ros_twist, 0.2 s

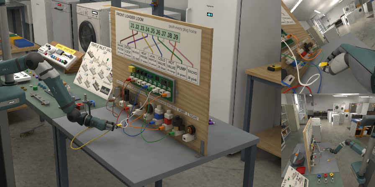R 629 506 78, 21 93 -29, 97 -23 -3, 5, tips 15 32 124, 16 59 125, 7 44 63. Base. Camera 2431 -574 995, -78 53 -33, 57 82 -1

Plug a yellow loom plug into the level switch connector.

twist: {linear: {x: 0.007, y: 0.008, z: 0.007}, angular: {x: 0.01, y: 0.01, z: 0.00}}
gripper: {position: 0.000}
thumb: {thumb_x: 0.000, thumb_y: 0.000, thumb_z: 0.000}
index: {index_x: 0.000, index_y: 0.000, index_z: 0.000}
middle: {middle_x: 0.000, middle_y: 0.000, middle_z: 0.000}
cmd_vel: {linear: {x: 0.000, y: 0.000}, angular: {z: 0.00}}
